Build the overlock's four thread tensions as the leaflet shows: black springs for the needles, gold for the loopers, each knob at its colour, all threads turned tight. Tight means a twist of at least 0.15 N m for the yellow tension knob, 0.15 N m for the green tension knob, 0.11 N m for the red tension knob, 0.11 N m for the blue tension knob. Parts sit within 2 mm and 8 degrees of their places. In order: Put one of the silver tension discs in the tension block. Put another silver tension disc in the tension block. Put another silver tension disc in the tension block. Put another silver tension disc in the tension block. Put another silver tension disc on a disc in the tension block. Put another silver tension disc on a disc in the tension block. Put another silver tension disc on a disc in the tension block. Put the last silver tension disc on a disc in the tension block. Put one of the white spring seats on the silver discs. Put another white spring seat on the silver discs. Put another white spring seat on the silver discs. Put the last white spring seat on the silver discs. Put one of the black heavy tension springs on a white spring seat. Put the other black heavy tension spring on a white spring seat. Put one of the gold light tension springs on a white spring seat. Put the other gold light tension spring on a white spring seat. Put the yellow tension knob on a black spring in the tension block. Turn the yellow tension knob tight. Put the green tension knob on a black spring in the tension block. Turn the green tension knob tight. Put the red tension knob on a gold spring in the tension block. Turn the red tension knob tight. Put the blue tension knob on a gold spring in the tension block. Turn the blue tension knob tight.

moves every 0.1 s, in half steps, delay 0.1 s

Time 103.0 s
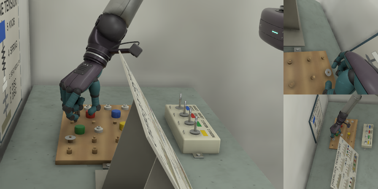C517 R465588484500600500439500421021t517521607i517572607m507543574r490540566l478539560e524460516

R473524488
R490514497
hold
hold
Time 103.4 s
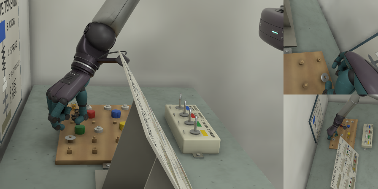C517 R462591482500600500438500422021t517521607i517572607m507543574r490540566l478539560e522465514

hold
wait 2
R504498504
hold
hold
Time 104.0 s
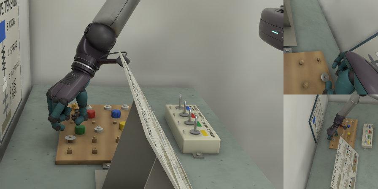C517 R462592482500600500438500422021t517521607i517572607m507543574r490540566l478539560e522465515

hold
R502512502
R500524502
R500534502
R500532502e489532507
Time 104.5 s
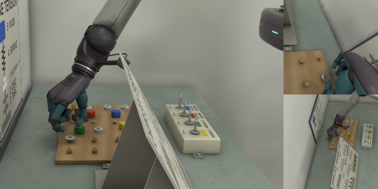C517 R462594483500600500438500422021t517521607i517572607m507543574r490540566l478539560e521467515

R502524502e493524507
R504516502e495516506
Re496512500
R502502500
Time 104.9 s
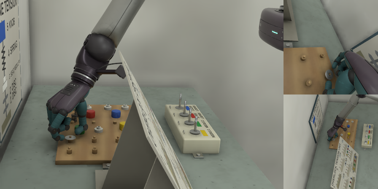C517 R462599483500600500438500422021t517521607i517572607m507543574r490540566l478539560e520471516

hold
hold
hold
R502498500t501505499i501495500
R502496498
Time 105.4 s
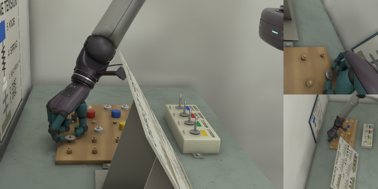C517 R462599483500600500438500422021t517521607i517572607m507543574r490540566l478539560e520471516

R502490498i500495500
R502480500t500502500i500495500
R502464502i501495500
R506452505t500502500i501495500
